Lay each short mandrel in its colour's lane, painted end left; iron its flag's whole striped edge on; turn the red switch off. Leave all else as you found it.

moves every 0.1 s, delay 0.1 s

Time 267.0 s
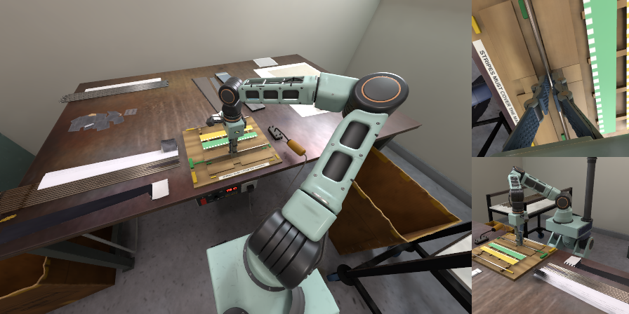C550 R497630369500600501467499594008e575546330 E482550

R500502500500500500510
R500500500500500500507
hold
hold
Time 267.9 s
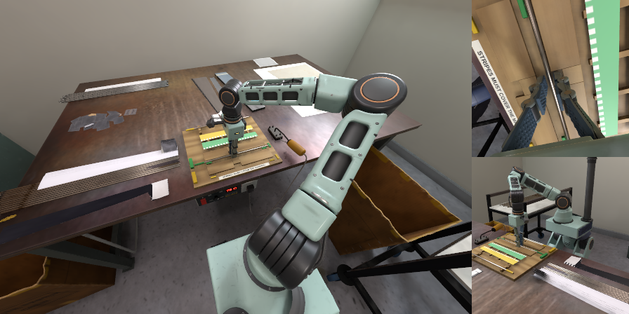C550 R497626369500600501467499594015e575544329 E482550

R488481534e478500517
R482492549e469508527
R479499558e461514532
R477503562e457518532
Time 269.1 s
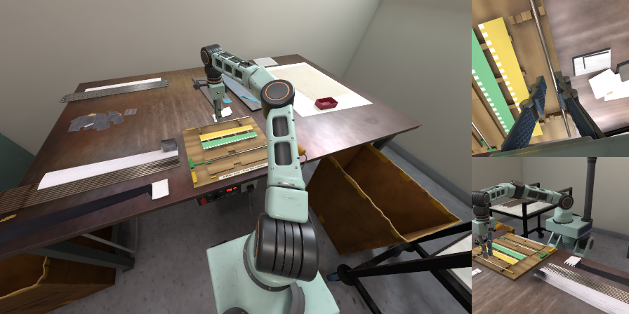C550 R477620424501600501467500594019e530559354 E482550

hold
R499508501
R500516501500500501500
R500519501
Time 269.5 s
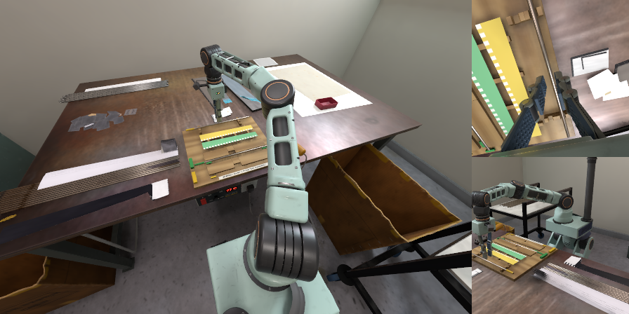C550 R477623424500600501466499594019e531561354 E482550

R501516500
R500509500
hold
hold
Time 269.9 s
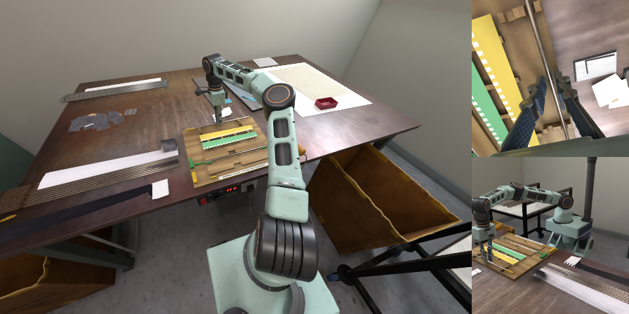C550 R477628424500600501467499594019e532562354 E482550

R499500500500500500481
hold
hold
hold
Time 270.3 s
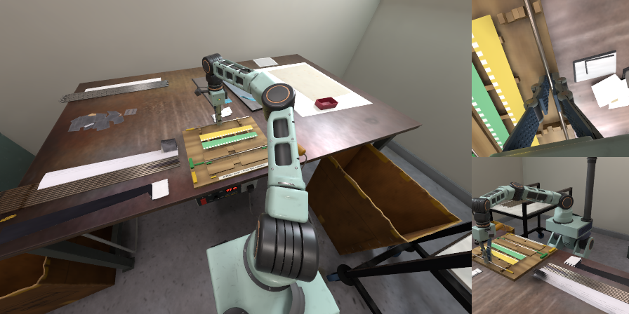C550 R477628424500600501467499594008e532562354 E482550

hold
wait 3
R501487499
R502474495e503489496
R507474479e521483492
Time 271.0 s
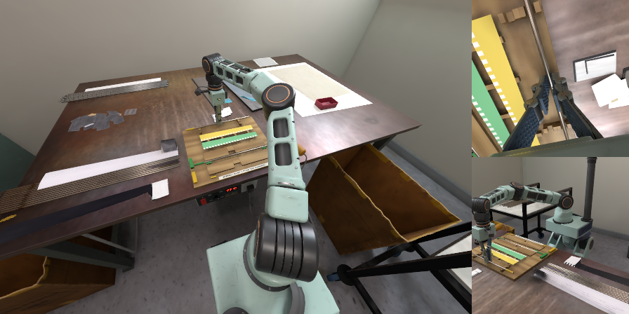C550 R477625424500600501467499594008e532560353 E482550

R514483462e541479486
R519491449e551478480
R521496443e551481477
R522500439e548482474
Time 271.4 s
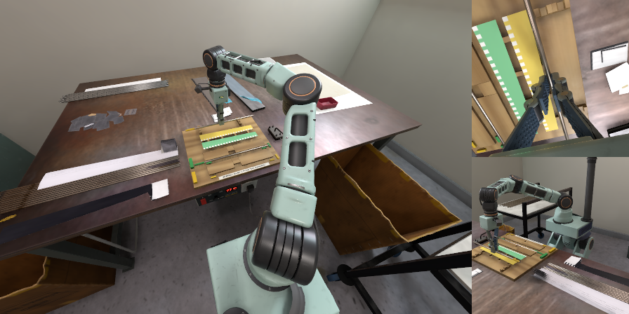C550 R484619406500600503467498594008e553550345 E482550

R522500440e542483472
R521500440e539485470
R521500440e536487468
R522500439e534488466
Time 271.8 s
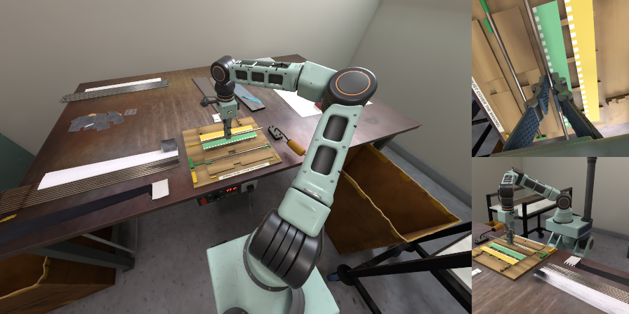C550 R493619381500600503467498594008e570543331 E482550

R522500440e532489465
R519502446e527493468
R516505453e523496472
R510512471499500500500e514502486
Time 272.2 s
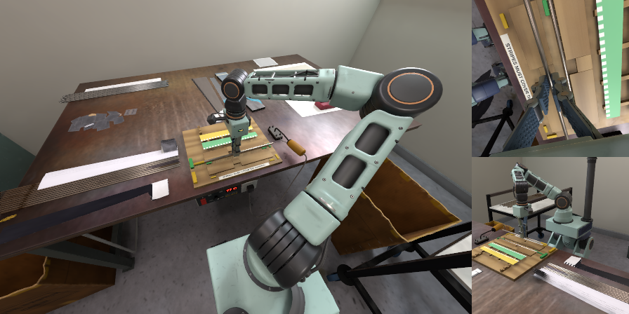C550 R502620356500600502467498594008e583539317 E482550

R504518488
R500514498
hold
hold
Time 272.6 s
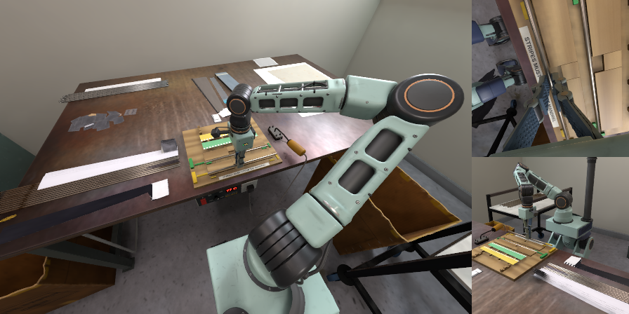C550 R503626351500600501466499594008e584541317 E482550

hold
R500505500
R500511500
R500512500
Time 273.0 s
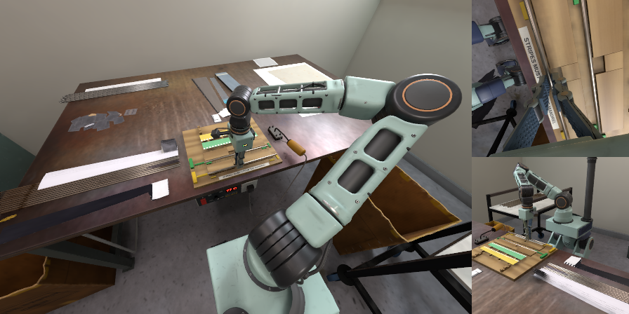C550 R504628351500600501466499594008e584541317 E482550

R500510500
R500506500
R500502500500500500510
R500499500500500500507
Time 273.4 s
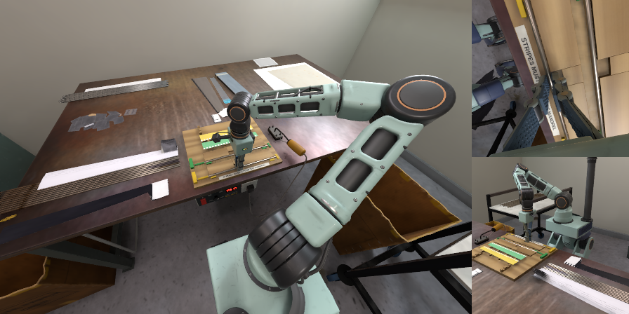C550 R504631351500600501467499594008e584542318 E482550

hold
hold
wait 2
R500487501e501499498
R499475504500500500532e499495496
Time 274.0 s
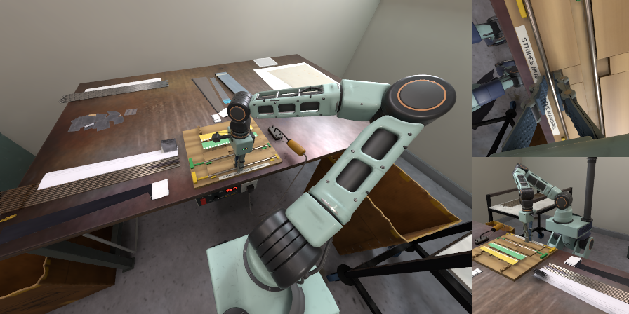C550 R504630351500600501467499594015e584542318 E482550

R496476519e492496505
R491485538e484500518
R487493553499501500500e476506529
R486499558e473510533
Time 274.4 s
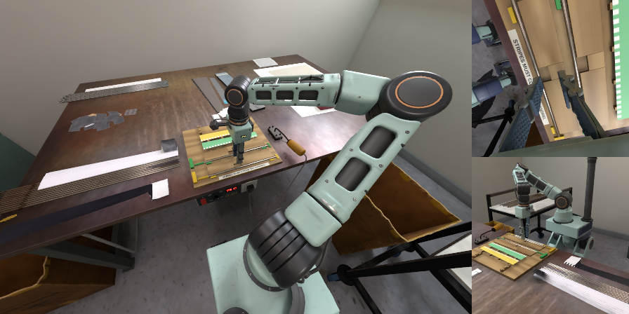C550 R501621362500600501467499594044e578542324 E482550

R486502560e471512533
R487503556501501500500e472513529
R490503545e477511522
R493502530e484507514
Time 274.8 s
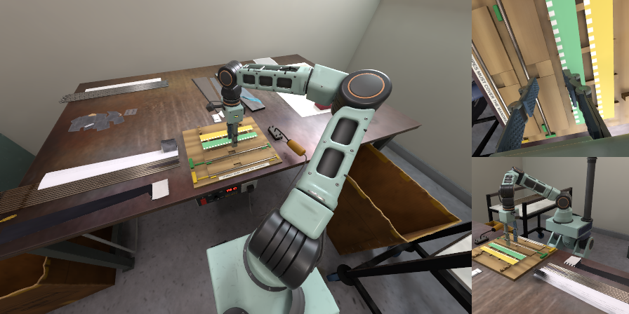C550 R495622387500600500468500595047e566547337 E482550

R497501515e492503506
Re498501501
hold
hold
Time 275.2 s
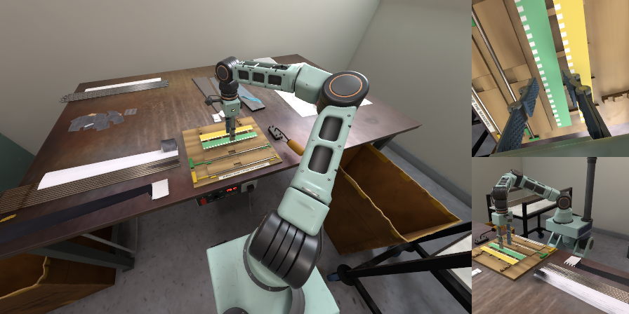C550 R494622393500600500468500595047e564548339 E482550

R501507501
R501514501
R501516500
R500513500e502507503
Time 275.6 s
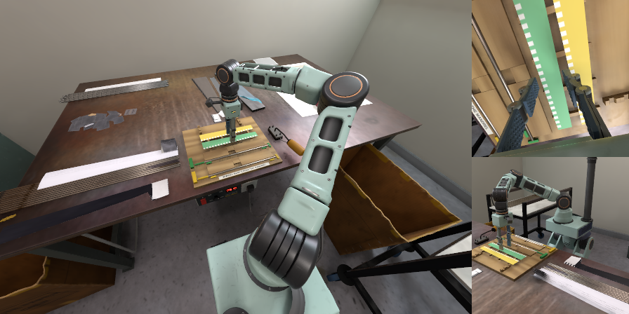C550 R494626393500600501468499595047e564550339 E482550

R500508500e501505502
Re500502501
hold
R500500500500500500492
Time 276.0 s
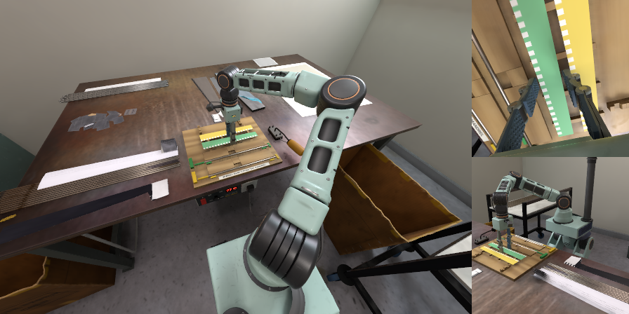C550 R494628393500600501468499595047e565551340 E482550

hold
hold
hold
hold
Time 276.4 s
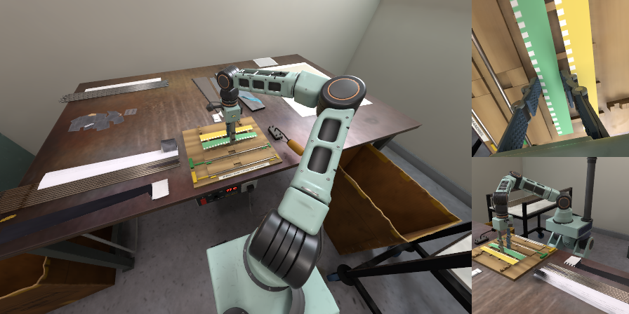C550 R494629393500600501468499595039e565551340 E482550

hold
R500487499
R501475497e500488494
R506474485e508486488
R510483472e517486481
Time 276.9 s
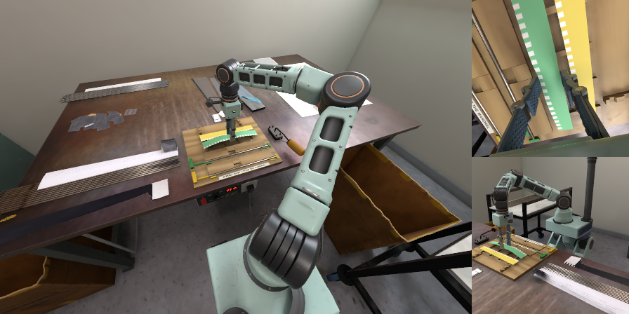C550 R495621390500600501468499595039e566547337 E482550

R513490463500501500500e522487477
R513498462e522490477
R510508473e516498486
R505515486e509503495
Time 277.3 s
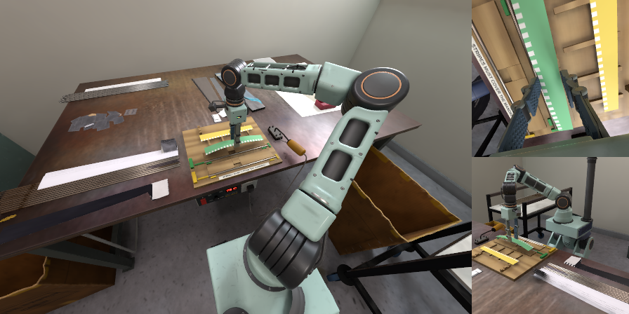C550 R500620376500600502469498595039e575543328 E482550

R501512495e503504500
Re500502501
hold
hold
R500506500
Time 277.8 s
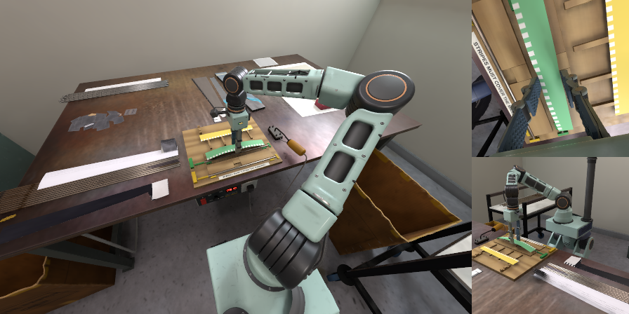C550 R500623375500600501469499595039e575544328 E482550

R500512500
R500513500
R500510500
R500506500
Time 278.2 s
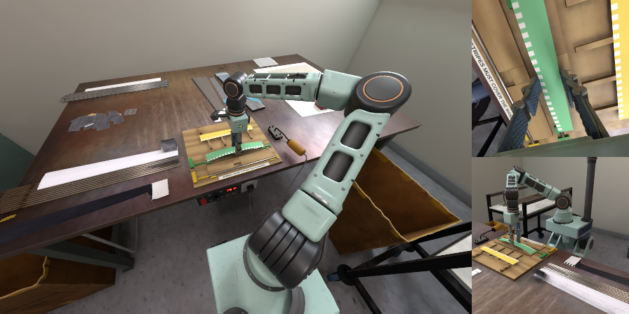C550 R500627374500600501469499595039e575545329 E482550

R500502501501500500509
Re501503501
hold
hold
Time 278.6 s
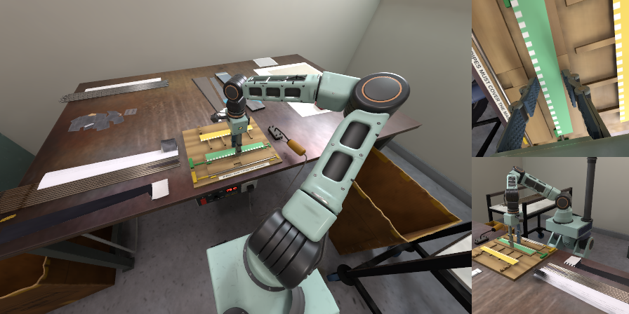C550 R500628375500600502469498595048e576546329 E482550

hold
hold
R499487502
R497475508
R490480527e482499514
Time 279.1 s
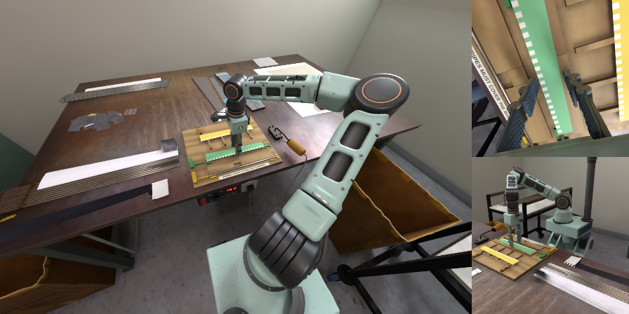C550 R500624375500600502469498595048e574543328 E482550

R483492546e471510528
R479501557499499499500e462516534
R479502555e460517532
R483503545e467514523
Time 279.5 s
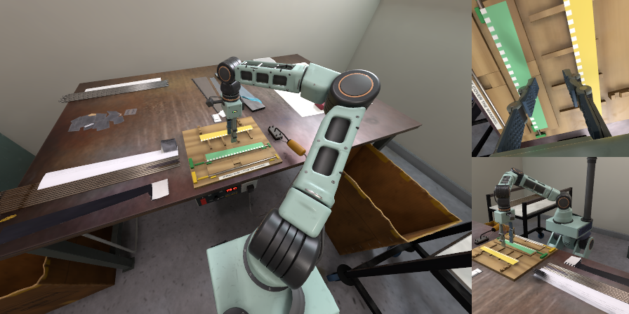C550 R493621395500600500468500595048e560550342 E482550

R489503531e477509514
R494501516
hold
hold
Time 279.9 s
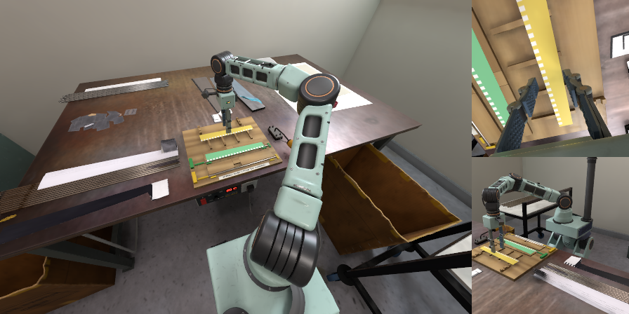C550 R489622406501600500468500595048e553552346 E482550

hold
R501508501
R502515502
R502517501
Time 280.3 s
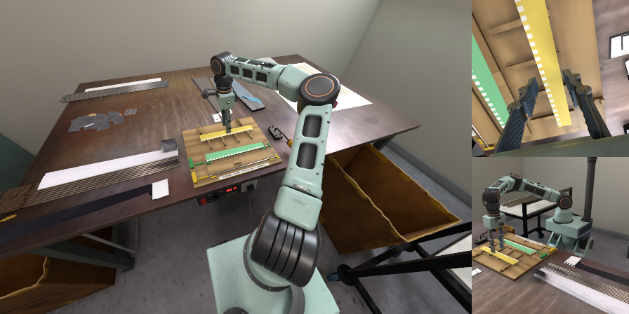C550 R489624407501600501468499595048e553553346 E482550

R501514500
R500509500
hold
hold
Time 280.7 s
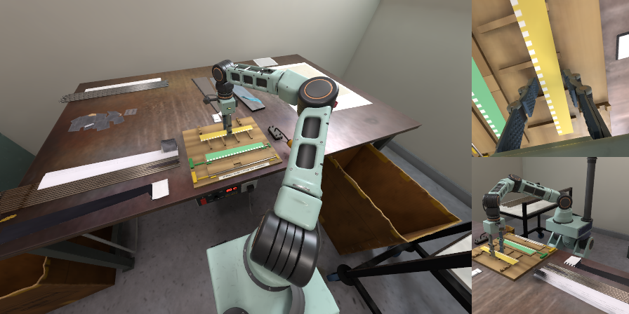C550 R489629407501600501468499595048e554555347 E482550

R500499500500500501491
hold
hold
hold
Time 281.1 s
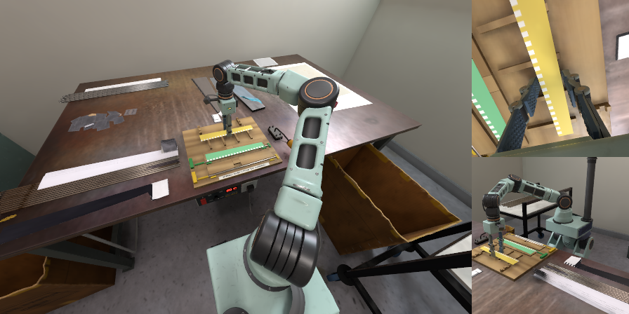C550 R489629407500600501468499595039e554555346 E482550

hold
hold
R500486499e500496498
R502474495e501490495
R506474482e512484488
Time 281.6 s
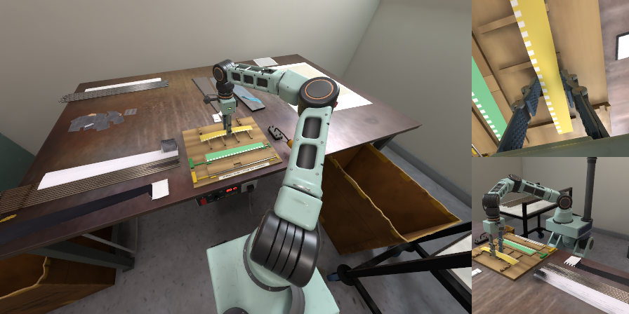C550 R489625407500600501468499595039e555552345 E482550

R511483468e523483482
R515492459e529484478
R516498456500501500500e529487476
R516500455e528489475
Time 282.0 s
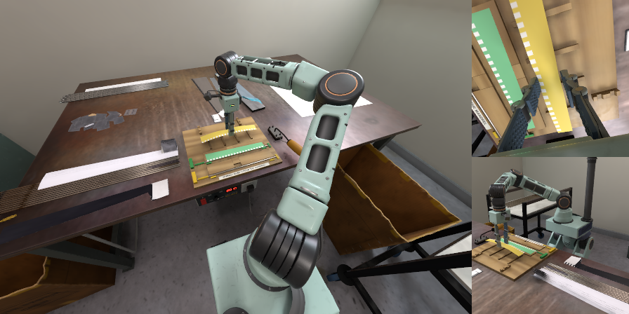C550 R495619392500600502469498595039e566546336 E482550

R516500455e526489474
R516501455e525490474
R516501455e524492473
R515500455e523494472
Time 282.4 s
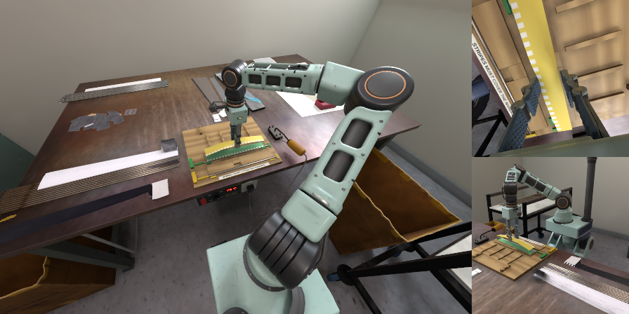C550 R501619373500600502469498595039e578541323 E482550

R515501457e521495472
R511508470e515500483
R506515484e508504494
R502512494e502504500
